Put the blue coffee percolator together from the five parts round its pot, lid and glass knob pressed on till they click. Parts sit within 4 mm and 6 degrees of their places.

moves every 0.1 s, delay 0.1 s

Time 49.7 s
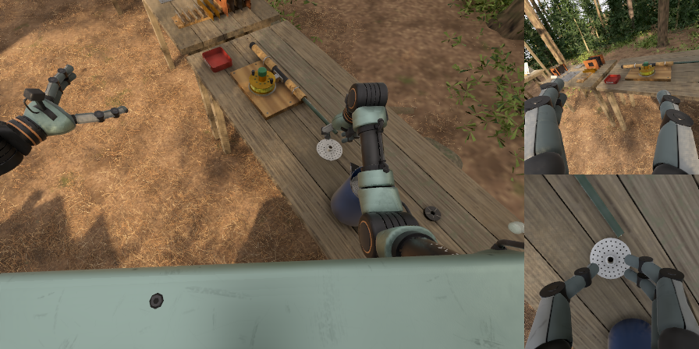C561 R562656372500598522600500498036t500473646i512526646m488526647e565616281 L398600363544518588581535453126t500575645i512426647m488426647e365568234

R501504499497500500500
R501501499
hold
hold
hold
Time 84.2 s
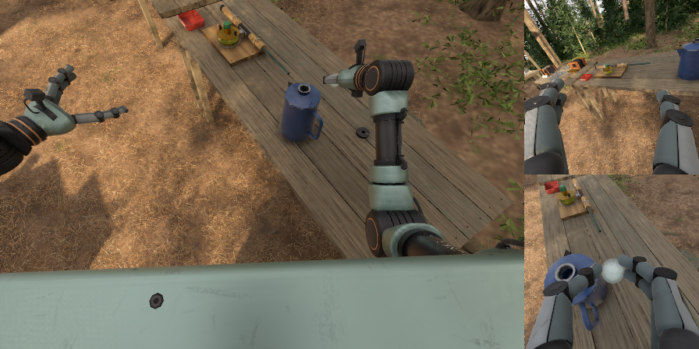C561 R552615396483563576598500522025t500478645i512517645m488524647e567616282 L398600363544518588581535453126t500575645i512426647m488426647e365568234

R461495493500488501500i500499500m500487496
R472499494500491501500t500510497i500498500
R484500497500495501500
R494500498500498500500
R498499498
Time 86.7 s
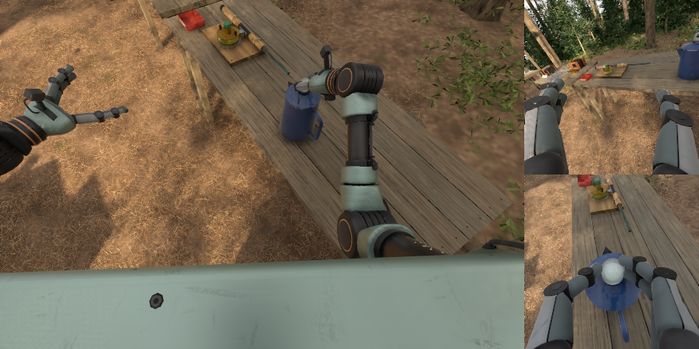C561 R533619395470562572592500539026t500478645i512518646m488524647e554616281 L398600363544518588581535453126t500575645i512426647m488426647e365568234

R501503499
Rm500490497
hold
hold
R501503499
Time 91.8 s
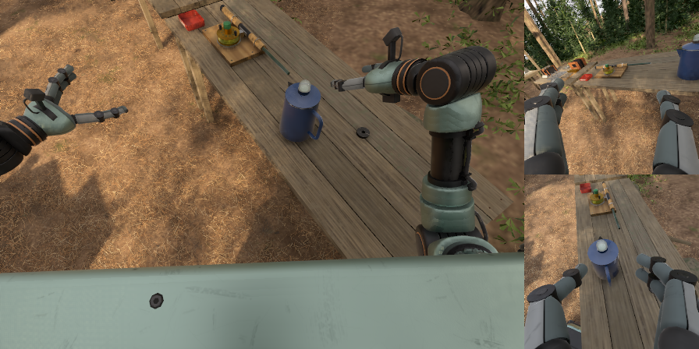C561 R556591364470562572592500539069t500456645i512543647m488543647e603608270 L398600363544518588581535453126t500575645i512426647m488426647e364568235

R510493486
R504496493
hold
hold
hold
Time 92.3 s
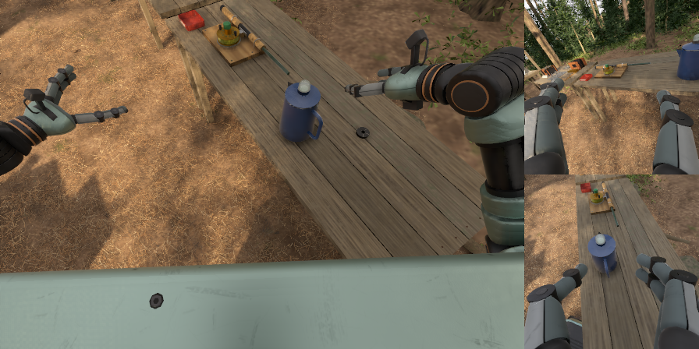C561 R559589359470562572592500539069t500456645i512543647m488543647e613602266 L398600363544518588581535453126t500575645i512426647m488426647e364568235

hold
hold
hold
hold
hold
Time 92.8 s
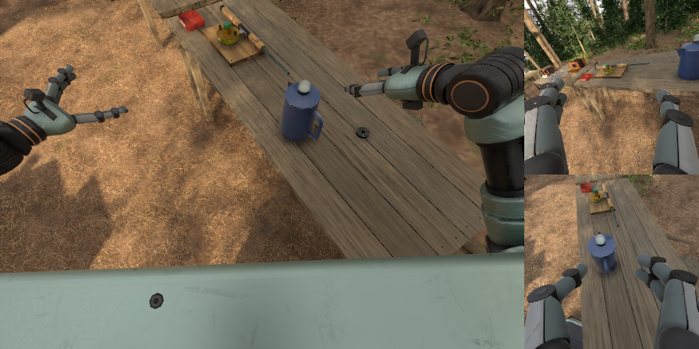C561 R559589359470562572592500539069t500456645i512543647m488543647e613602266 L398600363544518588581535453126t500575645i512426647m488426647e364568235

hold
hold
hold
hold
hold
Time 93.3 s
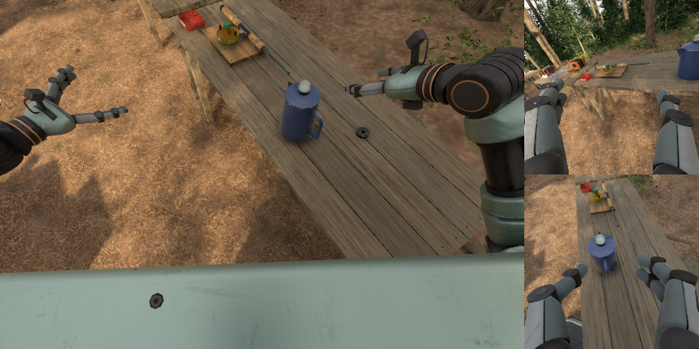C561 R559589359470562572592500539069t500456645i512543647m488543647e613602266 L398600363544518588581535453126t500575645i512426647m488426647e364568235

done
